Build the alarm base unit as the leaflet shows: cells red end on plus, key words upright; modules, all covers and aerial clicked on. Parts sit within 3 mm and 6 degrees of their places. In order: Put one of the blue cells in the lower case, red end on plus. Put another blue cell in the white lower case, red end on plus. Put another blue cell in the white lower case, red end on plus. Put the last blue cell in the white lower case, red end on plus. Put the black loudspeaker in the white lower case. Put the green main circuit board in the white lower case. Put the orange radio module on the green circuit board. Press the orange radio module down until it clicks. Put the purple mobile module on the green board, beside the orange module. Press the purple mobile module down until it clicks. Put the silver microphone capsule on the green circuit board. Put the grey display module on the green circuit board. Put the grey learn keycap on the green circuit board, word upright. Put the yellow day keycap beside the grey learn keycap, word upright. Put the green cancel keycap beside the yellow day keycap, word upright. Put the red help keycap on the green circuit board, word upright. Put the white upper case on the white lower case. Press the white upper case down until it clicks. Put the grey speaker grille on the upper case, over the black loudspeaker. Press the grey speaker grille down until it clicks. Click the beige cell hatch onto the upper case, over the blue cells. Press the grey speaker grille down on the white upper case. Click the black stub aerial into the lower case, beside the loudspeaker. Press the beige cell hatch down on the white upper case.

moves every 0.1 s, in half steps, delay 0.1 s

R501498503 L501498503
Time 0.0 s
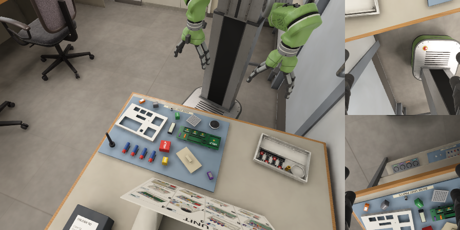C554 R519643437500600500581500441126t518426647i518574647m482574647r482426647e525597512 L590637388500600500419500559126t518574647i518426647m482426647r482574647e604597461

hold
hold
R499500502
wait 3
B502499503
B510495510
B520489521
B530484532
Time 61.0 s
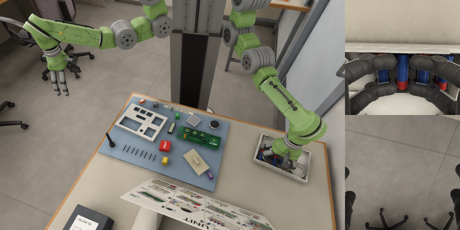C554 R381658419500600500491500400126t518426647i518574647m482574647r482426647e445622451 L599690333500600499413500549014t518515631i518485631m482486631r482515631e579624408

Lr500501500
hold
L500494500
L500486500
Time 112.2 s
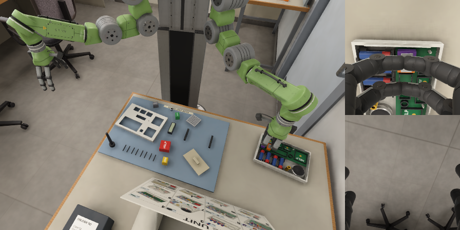C554 R363658426500600500491500400126t518426647i518574647m482574647r482426647e428621459 L591678349500600499548500587000t518506628i518496628m482495630r482505630e565629420

L391494496500504500500t500509503i500489502m500490500r500510500
L378502495t500510503i500488503m500489501r500512501
L373504495501504503500t500508501e463506506
Re498500499 L373504497t500503500i500495501m500495501r500505501e466516498
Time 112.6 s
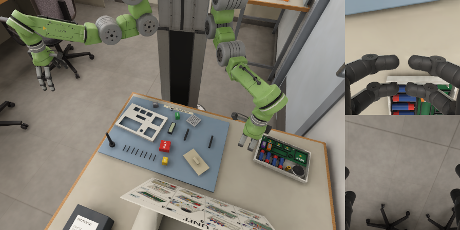C554 R363658426500600500491500400126t518426647i518574647m482574647r482426647e428621459 L567677348501600500551500586012t518515631i518487630m482487630r482514630e557627423

L374506498501502503500e465508496
L376504499499504502500e466498494
L383504513e468498504
L391504531501504503500e471502516
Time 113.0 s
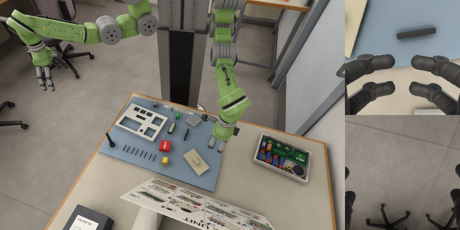C554 R363658426500600500491500400126t518426647i518574647m482574647r482426647e428621459 L540678348501600500553500585017t518517631i518484631m482484631r482516631e549629423

L405504559e480514535
Re498500499 L418504582499502502500e489528554
L428504600499504502500e497526566
L432504606e506518566
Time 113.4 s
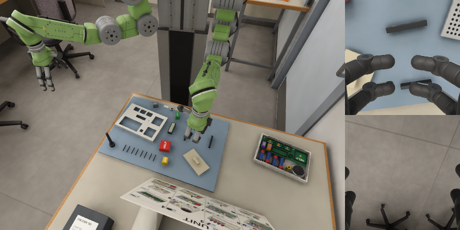C554 R363658426500600500491500400126t518426647i518574647m482574647r482426647e428621459 L519679361501600499555501584017t518516631i518484631m482484631r482516631e545632431

L433506608502504501500e510514561
Re498500499 L433506608e514514554
L436506607504502502500e516506544
L438506604504502502500e517504536
